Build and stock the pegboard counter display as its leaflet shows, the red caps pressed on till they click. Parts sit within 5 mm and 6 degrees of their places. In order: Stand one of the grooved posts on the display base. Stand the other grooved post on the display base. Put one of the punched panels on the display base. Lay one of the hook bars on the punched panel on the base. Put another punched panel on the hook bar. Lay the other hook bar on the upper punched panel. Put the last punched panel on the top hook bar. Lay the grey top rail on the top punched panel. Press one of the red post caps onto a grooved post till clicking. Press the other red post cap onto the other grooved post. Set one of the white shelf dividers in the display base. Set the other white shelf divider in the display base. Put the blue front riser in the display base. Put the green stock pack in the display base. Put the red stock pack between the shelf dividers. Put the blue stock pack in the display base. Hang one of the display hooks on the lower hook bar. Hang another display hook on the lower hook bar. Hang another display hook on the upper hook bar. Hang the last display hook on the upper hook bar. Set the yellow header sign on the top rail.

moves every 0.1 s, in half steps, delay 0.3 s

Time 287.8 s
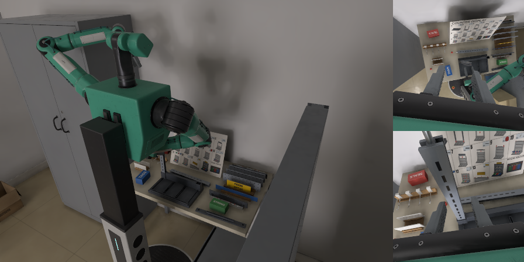C528 R433726595542558570585501448045e502677557 L409599634536592516566487426048e301563603

R595538459486518513500 L522598494507524477500
R595534461486518513500 L522598496509526478500
R597530462488520512500e580486444 L525598497510524480500e509684505
R599528461488520512500e579480442 L526598499510524484500e510640484
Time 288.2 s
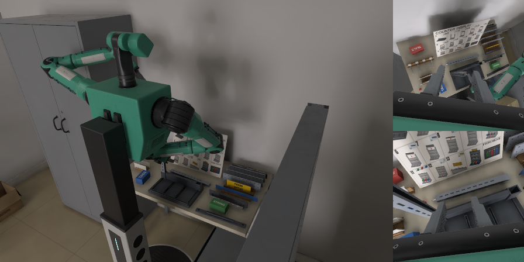C528 R449734587544568559578504437045e519681545 L414618633553584513552481417048e294593612

R602520462488520512500 L527596500512524488500e507606477
R603514461490520511500 L529596501514524487500e508580476
R603508464492520511500 L530596503514524489500e511566481
R602504467492522511500 L532596507516524492500e522568490
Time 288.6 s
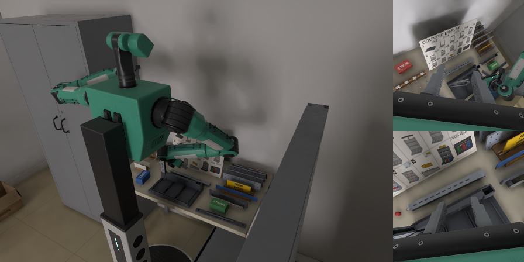C528 R473742578544579543566504425045e537678532 L420643633569572506529480406048e295631613

R602498473493522512500 L534596510517524494500
R605494478493522512500 L534594510517524494500
R605490483494524512500 L536594510518524496500
R603486488497524512500 L537594509519524498500
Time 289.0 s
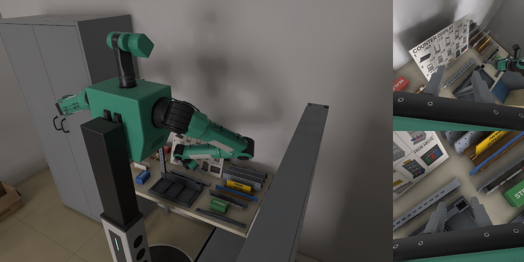C528 R495745571543585530553504415045e552671516 L427665635576565500510489401048e298648609

R603486497498526514500 L539594508520524499500
R602488509499528516500 L542592509519524502500
R597490527502530517500 L542592509518524505500
R590494539502530519500 L543592506518524505500
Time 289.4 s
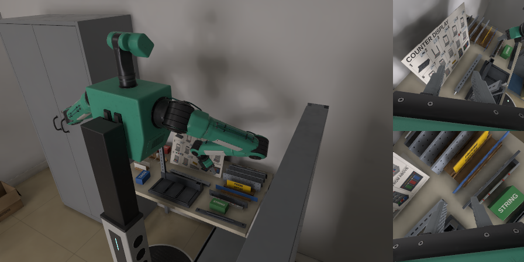C528 R518743567538590519537504407045e564660501 L435686638578563494491502400048e306663607

R582496547502530519500e510478506 L544592499516524510500
R578498551504530518500e505484515 L543590493512524516500
R577502554505530520500 L542586476506524522500
R577506550503530521500 L537582458501520524500
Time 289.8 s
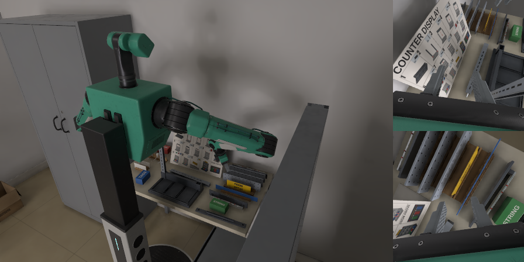C528 R540741573529595512514508401045e569652494 L445707640575566489473515405048e318675609

R576508539501528520500 L529582449496514524500
R571506528500524518500 L522584445492510521500
R558504514500518513500 L519588447493506517500
R539502503499512507500 L517590452496502511500
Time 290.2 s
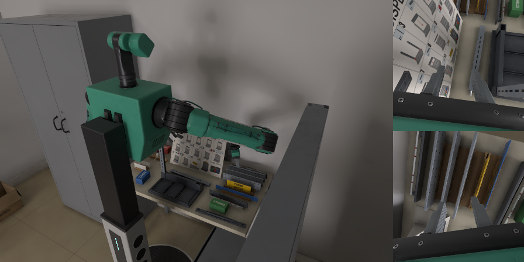C528 R557742584517598508490510401045e569650497 L454727635561576480454514412048e334683612

R517500498499506503500 L516592455497502508500
R504498498 L516592459498502505500
L514586464
L512580470
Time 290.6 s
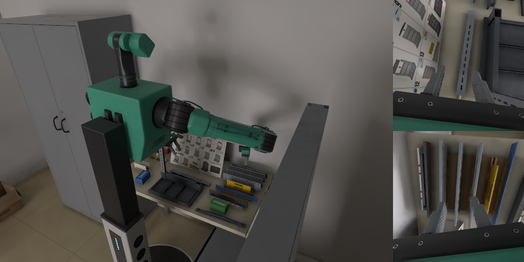C528 R570744589508600506474507404045e569651500 L459747624550582473448504414048e344690609

L509560478500500500500
L505538487
L501518493
hold
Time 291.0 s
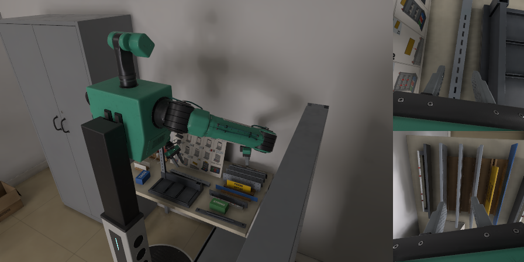C528 R571744589507600505474507404045e569651500 L463767616548583472447501415048e351696603

hold
hold
hold
R496498500
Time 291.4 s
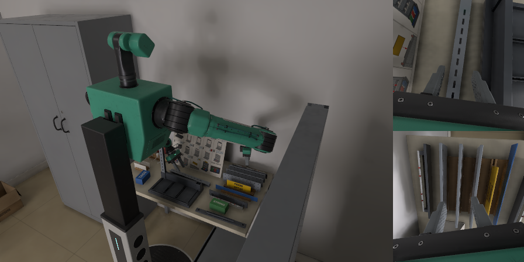C528 R571744589508600505474507404045e569651500 L464772615548583472447501415048e354698601

L497496499
R496496500
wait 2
R499498498
L497506499
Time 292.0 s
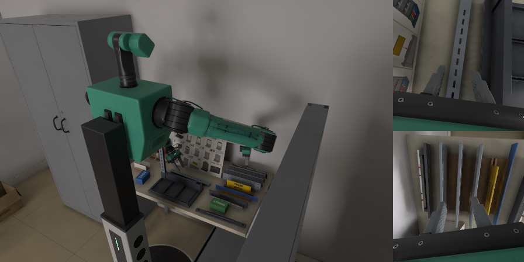C528 R571744589508600505474507404045e569651501 L464772615548583472447501415048e353698601

L500518500498500501500
L502530499
L504536500498498501500
L505536497
